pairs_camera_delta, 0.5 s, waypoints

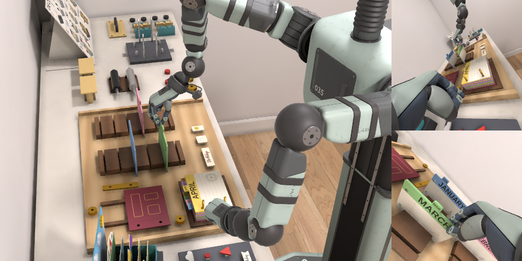R -111 -28 1653, -7 86 51, -97 5 -22, 1, tips 13 31 105, 21 44 106, 6 45 105, -8 34 55. L 65 223 1338, 4 51 86, 68 61 -40, 0, tips 18 -37 68, 14 -41 105, 5 -36 63, -8 -34 56. Base. Camera 1087, 1 -80 -60

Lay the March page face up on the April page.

R: position x=+0 y=-49 z=-37 grip=-1 thumb thumb_x=+1 thumb_y=+13 thumb_z=-5 index index_x=-3 index_y=-8 index_z=-3 middle middle_x=+0 middle_y=-6 middle_z=-3 ring ring_x=+0 ring_y=+0 ring_z=-5 | L: position x=+0 y=+0 z=+0 thumb thumb_x=+1 thumb_y=+0 thumb_z=+0 index index_x=-1 index_y=+0 index_z=+0 middle middle_x=+0 middle_y=+0 middle_z=+0 ring ring_x=+0 ring_y=+0 ring_z=-1 | base forward=+0 left=+0 turn_left=+0.0
